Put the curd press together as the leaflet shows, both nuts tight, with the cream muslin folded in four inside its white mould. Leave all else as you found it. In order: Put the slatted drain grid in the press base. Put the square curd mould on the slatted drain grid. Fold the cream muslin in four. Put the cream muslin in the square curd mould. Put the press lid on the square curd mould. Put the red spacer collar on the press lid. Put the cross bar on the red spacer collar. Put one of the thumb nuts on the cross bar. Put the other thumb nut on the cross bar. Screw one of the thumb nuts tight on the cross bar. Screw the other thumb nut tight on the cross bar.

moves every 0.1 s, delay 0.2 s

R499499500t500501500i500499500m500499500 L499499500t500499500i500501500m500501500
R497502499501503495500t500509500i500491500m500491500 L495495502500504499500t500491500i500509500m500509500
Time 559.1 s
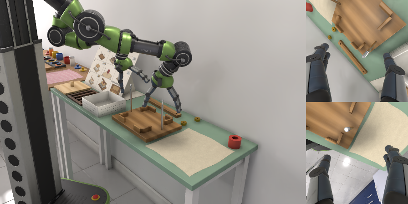C523 R505615515500600500595500470126t500425646i512574647m488574647e440533501 L473614578546588486416548526126t500575645i512426647m488426647e380559607

R494505497501507487500t500512500i500488500m500488500 L490488505500509497500t500488500i500512500m500512500
R489508494502511480500t500511500i500489500m500489500 L485482508501514495500t500489500i500511500m500511500
R479501491502518477500t500510499i500490499m500490499 L489478510503523493500t500498500i500501500m500501500
R468491489502526478500t500511500i500489500m500489500 L496476512506532492500t500487502i500509502m500509502
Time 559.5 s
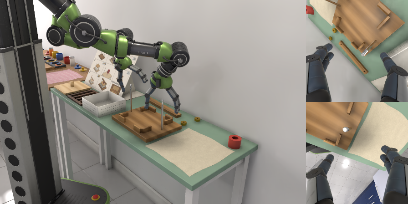C523 R505616514510600500593491464108t500436646i512562647m488562647e431541500 L471612579546587482420550532109t500564646i512438647m488438647e376558608

R460483487502532480500t500511500i500489500m500489500 L506475514509539491500t500498500i500501500m500501500
R452476487503540484500t500512500i500488500m500488500 L514477521513546493500t500487501i500510501m500510501
R444471488504547489500t500511500i500489500m500489500 L520479529519553496500t500503499i500497499m500497499
R437468492508554497500t500511500i500489500m500489500 L522481541525557501500t500496500i500502500m500502500
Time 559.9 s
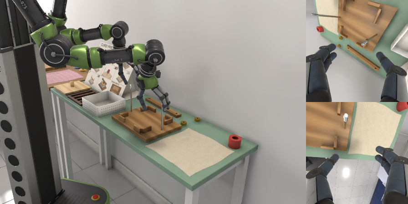C523 R492611510533594494569472433078t500452646i512547647m488547647e404557496 L472603584543585469448551568094t500555647i512444648m488444648e373557606

R433468497511557503500t500511500i500488500m500488500 L521483552530558506500t500505499i500498499m500498499
R432470504515559510500t500512500i500488500m500488500 L518483561532554511500i500499499m500499499
R433472512518559516500t500502500i500498500m500498500 L515483566533548515500t500504499
R441476517519553518500t500512497i500491498m500491498 L510482562529538515500
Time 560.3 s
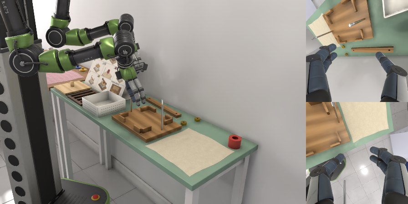C523 R474603509526595486525480405055t500463646i512535647m488535647e379563495 L478599598523594474493528596098t500557646i512442647m488442647e382560601

R452481519518544518500t500505500i500495500m500495500 L506484553525529514500
R468487515513529513500t500512497i500491498m500491498 L503488536517518510500
R482493509508516508500t500499501i500500501m500500501
Ri500501501m500501501
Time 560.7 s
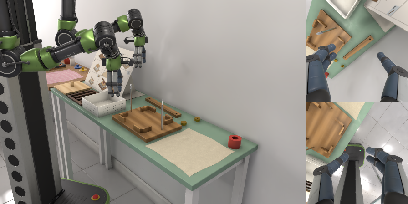C523 R458596514504600497475498403039t500472645i512528646m488528646e368563494 L480594616502600496527503596101t500559646i512441647m488441647e392562599

Ri500502501m500502501
L499499500
hold
hold
